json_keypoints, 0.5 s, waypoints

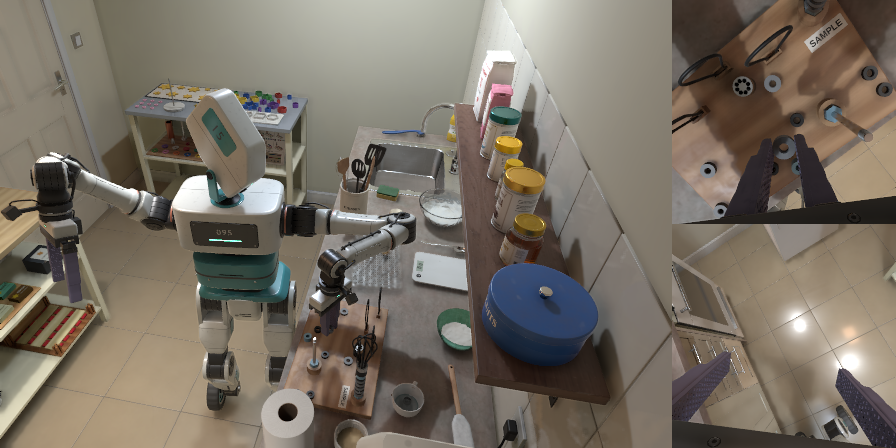R 487 -280 409, 34 0 -94, -66 -71 -25, 128. L 338 335 127, 0 0 -100, 77 -64 0, 26. Base. Camera 1213 342 1193, -79 0 -61, -3 100 4
{"right": {"points": [445.4, -280.2, 521.8, 535.9, -227.8, 427.3, 437.5, -332.2, 391.0]}, "left": {"points": [338.0, 335.0, 247.3, 355.4, 320.5, 127.2, 319.8, 349.8, 127.3]}, "base": [0.0, 0.0, 0.000]}

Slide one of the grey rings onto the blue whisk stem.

{"right": {"points": [445.4, -280.5, 521.8, 535.9, -227.9, 427.3, 437.5, -332.3, 390.9]}, "left": {"points": [401.3, 300.1, 302.6, 417.5, 286.8, 182.5, 385.0, 313.7, 182.6]}}
